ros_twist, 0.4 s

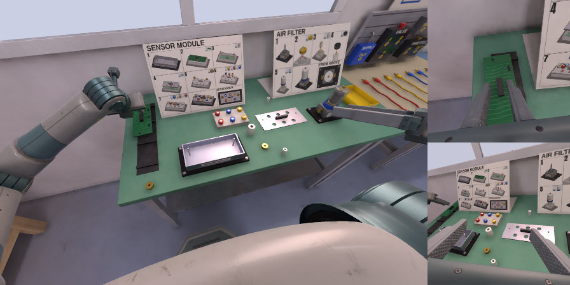R 338 -466 1080, 83 40 -38, 27 -89 -37, 128. L 693 155 925, 64 1 -77, 1 -100 -1, 33. Camera 124 -22 1371, 58 -17 -80, -28 -96 0

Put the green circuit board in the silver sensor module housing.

right_twist: {linear: {x: 0.000, y: 0.000, z: 0.000}, angular: {x: 0.00, y: 0.00, z: 0.00}}
right_gripper: {position: 0.128}
left_twist: {linear: {x: 0.035, y: 0.001, z: -0.067}, angular: {x: 0.00, y: 0.00, z: 0.00}}
left_gripper: {position: 0.033}
